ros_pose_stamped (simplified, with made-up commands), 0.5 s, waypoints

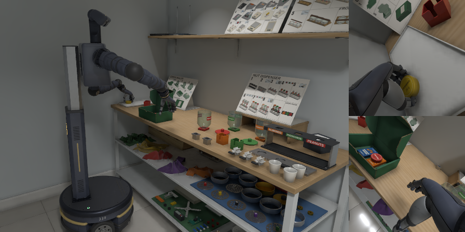R 447 -252 908, -8 11 -99, 83 56 0, 96, tips 15 -12 123, 21 106 124, 4 106 126, -12 107 122, -28 103 103. L 400 629 801, -2 26 -97, -99 -10 0, 51, tips 15 -15 124, 21 -81 126, 4 -80 125, -12 -76 122, -28 -78 109. Base. Camera -178 -1884 1354, 38 89 -26, 92 -39 2
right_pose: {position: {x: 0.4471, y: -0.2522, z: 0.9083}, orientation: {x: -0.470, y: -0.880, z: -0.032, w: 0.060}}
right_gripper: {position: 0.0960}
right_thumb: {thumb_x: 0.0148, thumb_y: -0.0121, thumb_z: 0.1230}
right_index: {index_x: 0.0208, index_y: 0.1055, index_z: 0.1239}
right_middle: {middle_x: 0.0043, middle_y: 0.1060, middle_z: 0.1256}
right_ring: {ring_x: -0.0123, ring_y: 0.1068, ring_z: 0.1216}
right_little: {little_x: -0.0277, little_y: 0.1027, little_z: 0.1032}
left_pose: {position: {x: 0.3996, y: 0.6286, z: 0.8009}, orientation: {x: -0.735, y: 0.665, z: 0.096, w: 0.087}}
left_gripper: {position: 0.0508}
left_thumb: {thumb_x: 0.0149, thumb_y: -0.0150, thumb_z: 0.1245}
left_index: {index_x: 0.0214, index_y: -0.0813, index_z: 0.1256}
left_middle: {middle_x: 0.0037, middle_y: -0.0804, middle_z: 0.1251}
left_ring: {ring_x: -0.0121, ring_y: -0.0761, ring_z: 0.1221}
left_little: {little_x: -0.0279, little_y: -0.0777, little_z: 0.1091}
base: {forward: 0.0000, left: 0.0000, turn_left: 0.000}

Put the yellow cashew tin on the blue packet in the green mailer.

right_thumb: {thumb_x: 0.0149, thumb_y: -0.0121, thumb_z: 0.1232}
right_index: {index_x: 0.0207, index_y: 0.1055, index_z: 0.1240}
right_middle: {middle_x: 0.0044, middle_y: 0.1063, middle_z: 0.1255}
right_ring: {ring_x: -0.0122, ring_y: 0.1067, ring_z: 0.1216}
right_little: {little_x: -0.0280, little_y: 0.1047, little_z: 0.1026}
left_pose: {position: {x: 0.3991, y: 0.6203, z: 0.8527}, orientation: {x: -0.734, y: 0.667, z: 0.096, w: 0.088}}
left_gripper: {position: 0.0362}
left_thumb: {thumb_x: 0.0161, thumb_y: -0.0309, thumb_z: 0.1225}
left_index: {index_x: 0.0211, index_y: -0.0689, index_z: 0.1246}
left_middle: {middle_x: 0.0038, middle_y: -0.0750, middle_z: 0.1242}
left_ring: {ring_x: -0.0121, ring_y: -0.0746, ring_z: 0.1220}
left_little: {little_x: -0.0279, little_y: -0.0763, little_z: 0.1091}
base: {forward: -0.0001, left: 0.0000, turn_left: 0.000}
